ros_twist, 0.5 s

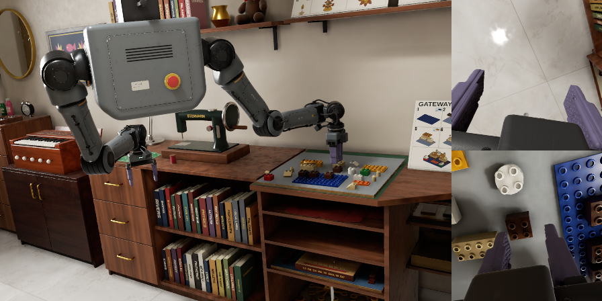R 151 -775 830, 0 1 -100, -55 83 1, 41. L 464 -12 810, 0 0 -100, 0 -100 0, 94. Base. Camera -1371 257 1367, 91 -33 -25, -36 -93 -9

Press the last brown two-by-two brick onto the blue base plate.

right_twist: {linear: {x: 0.009, y: -0.013, z: -0.017}, angular: {x: -0.01, y: 0.00, z: -0.02}}
right_gripper: {position: 0.041}
left_twist: {linear: {x: 0.000, y: 0.000, z: 0.000}, angular: {x: 0.00, y: 0.00, z: 0.00}}
left_gripper: {position: 0.094}
cmd_vel: {linear: {x: 0.000, y: 0.000}, angular: {z: 0.000}}
